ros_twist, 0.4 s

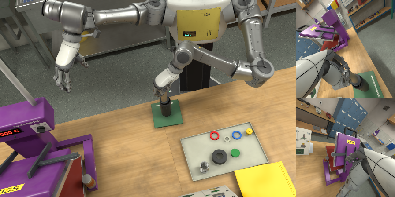R 629 -480 504, 0 0 -100, 87 -50 0, 104, tips 9 -10 133, 25 112 135, 7 113 135, -11 113 131. L 508 -181 220, -1 1 -100, -50 87 1, 22, tips 15 -30 134, 26 -70 135, 6 -68 135, -11 -47 60. Camera 1267 -87 1321, -54 -12 -83, -4 99 -12

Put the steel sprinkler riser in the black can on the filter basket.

right_twist: {linear: {x: 0.000, y: 0.000, z: 0.000}, angular: {x: 0.00, y: 0.00, z: 0.00}}
right_gripper: {position: 0.104}
right_thumb: {thumb_x: 0.000, thumb_y: 0.000, thumb_z: 0.000}
right_index: {index_x: 0.000, index_y: 0.000, index_z: 0.000}
right_middle: {middle_x: 0.000, middle_y: 0.000, middle_z: 0.000}
right_ring: {ring_x: 0.000, ring_y: 0.000, ring_z: 0.000}
left_twist: {linear: {x: 0.000, y: 0.004, z: -0.024}, angular: {x: 0.02, y: 0.03, z: 0.00}}
left_gripper: {position: 0.008}
left_thumb: {thumb_x: 0.000, thumb_y: 0.000, thumb_z: 0.000}
left_index: {index_x: 0.000, index_y: 0.000, index_z: 0.000}
left_middle: {middle_x: 0.000, middle_y: 0.000, middle_z: 0.000}
left_ring: {ring_x: 0.000, ring_y: 0.000, ring_z: 0.000}
